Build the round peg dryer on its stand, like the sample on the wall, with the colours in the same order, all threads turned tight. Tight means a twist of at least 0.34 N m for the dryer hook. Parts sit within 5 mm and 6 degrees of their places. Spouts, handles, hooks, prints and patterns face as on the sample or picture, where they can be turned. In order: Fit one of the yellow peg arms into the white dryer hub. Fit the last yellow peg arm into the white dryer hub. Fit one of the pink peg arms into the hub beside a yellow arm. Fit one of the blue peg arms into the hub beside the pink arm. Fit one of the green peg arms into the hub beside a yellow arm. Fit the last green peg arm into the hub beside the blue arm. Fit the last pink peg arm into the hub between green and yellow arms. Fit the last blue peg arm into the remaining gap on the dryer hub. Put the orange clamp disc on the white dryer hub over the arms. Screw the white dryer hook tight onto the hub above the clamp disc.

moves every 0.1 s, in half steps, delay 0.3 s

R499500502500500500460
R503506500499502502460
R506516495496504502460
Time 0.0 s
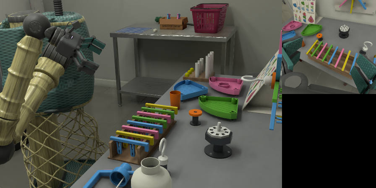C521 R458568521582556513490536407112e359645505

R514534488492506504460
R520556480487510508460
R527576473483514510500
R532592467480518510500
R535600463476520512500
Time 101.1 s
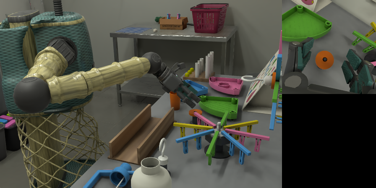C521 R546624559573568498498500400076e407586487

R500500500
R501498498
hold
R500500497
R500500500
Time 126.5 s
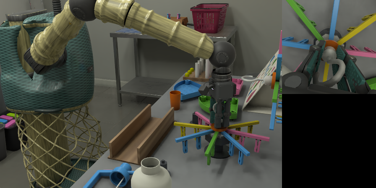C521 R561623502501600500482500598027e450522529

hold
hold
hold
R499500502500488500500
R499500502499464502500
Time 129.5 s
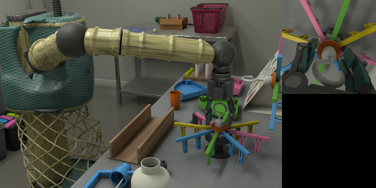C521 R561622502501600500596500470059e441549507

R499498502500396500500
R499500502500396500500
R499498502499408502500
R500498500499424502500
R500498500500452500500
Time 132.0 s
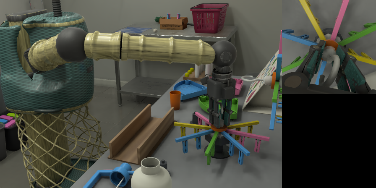C521 R561622502500600501596500526027e441551507

R499500502498606499500
R500500500498606499500
R500500500499606497500
R499500502498606499500
R499500502498604499500
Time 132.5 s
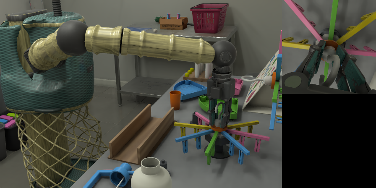C521 R561622502500600501576501435027e441546509

R499500502498604499500
R499498502498606499500
R500498500498606499500
R500498500497604501500e509470522
R499498502497604501500
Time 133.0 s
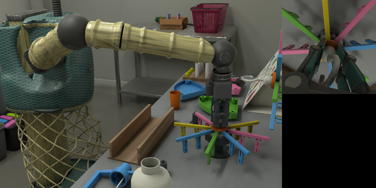C521 R561622502501600502478502402027e442541511

R499498502497606501500
R499498502498606499500
R499498502498606499500
R499498502497604501500
R499498502499606502500
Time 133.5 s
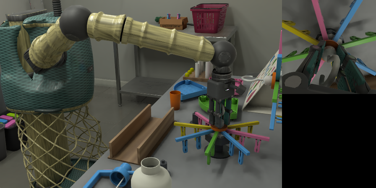C521 R561622502501600501411501455027e444535515

R499498502500606500500e515470530
R499498502500604500500
R499496502497604501500
R499496502499604502500
R499496502500600500500
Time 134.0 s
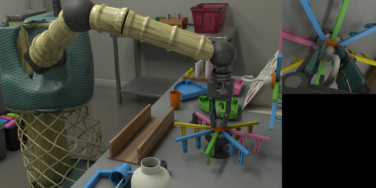C521 R561622502501600501413500549027e446529521

R499496502500586500500
R499496502500562500500
R499496502499532502500
hold
R499496502500502500500
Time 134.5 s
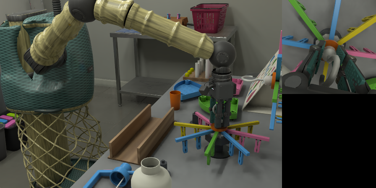C521 R561623502501600501486499599027e450522529

hold
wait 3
R499494504
hold
hold
R499494504500500500532
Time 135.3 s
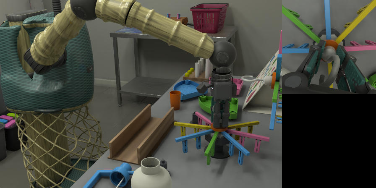C521 R561623502500600501500499600027e451522530

hold
hold
hold
hold
hold
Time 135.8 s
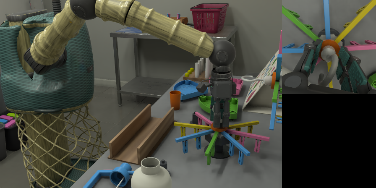C521 R561622503501600500500500600053e451521530

R500500500500492500500
R500498500500468500500
R500500500499442502500
R500500500499418502500
R501500503499402502500
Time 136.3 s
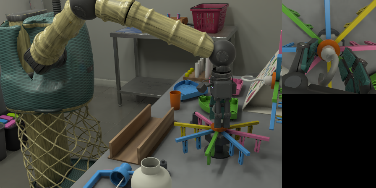C521 R561622503501600500495500600059e451521530

R499500502502398501500
R499500502502396501500
R500500500500394500500
R499500502499396502500
R499500502499396502500e493520483
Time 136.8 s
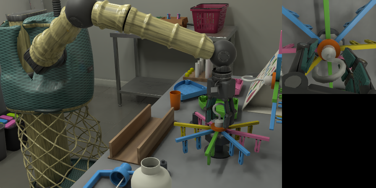C521 R561622503500600501423500564059e448527523

R501500503500394500500
R499500502500396500500
R499500502499396502500
R500500500499396502500
R500500500501396503500
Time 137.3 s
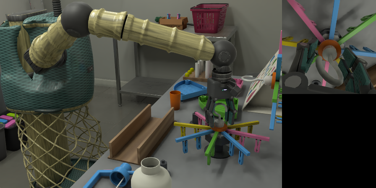C521 R561622503500600500404500471059e445533517

R499500502501396503500
R499500502500396500500
R499500502500396500500
R499498502501396503500
R502498501499396502500
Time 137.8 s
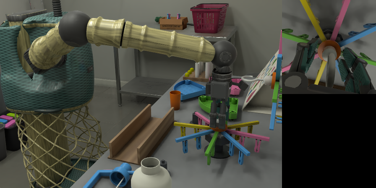C521 R561622503500600500470500405059e443540512

R501500503500396500500
R499500502502394501500
R499498502499396502500
R499500502499396502500
R499500502499394502500
